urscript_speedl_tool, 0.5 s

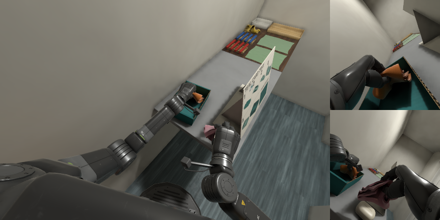R 210 469 258, 28 67 69, 25 -75 62, 2, tips 12 40 123, 27 54 126, 3 59 127, -13 52 122, -27 51 109. L 157 559 549, 33 78 54, -40 63 -67, 3, tips 18 -36 125, 21 -55 127, 3 -53 126, -12 -47 121, -28 -49 110. Base. Head 14 52. Camera 1432, 0 79 61, 100 0 0

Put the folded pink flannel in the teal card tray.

speedl(in_tool([0.000, 0.000, 0.000, 0.00, 0.00, 0.00]), a=5) # right
rq_move(255) # right
set_thumb([0.000, 0.000, 0.000]) # right
set_index([0.000, 0.000, 0.000]) # right
set_middle([0.000, 0.000, 0.000]) # right
set_ring([0.000, 0.000, 0.000]) # right
set_little([0.000, 0.000, 0.000]) # right
speedl(in_tool([-0.001, 0.025, 0.004, -0.07, 0.00, 0.00]), a=5) # left
rq_move(255) # left
set_thumb([0.000, 0.000, 0.000]) # left
set_index([0.000, 0.000, 0.000]) # left
set_middle([0.000, 0.000, 0.000]) # left
set_ring([0.000, 0.000, 0.000]) # left
set_little([0.000, 0.000, 0.000]) # left
set_base([0.000, 0.000, 0.000])
set_head([0.00, 0.00])
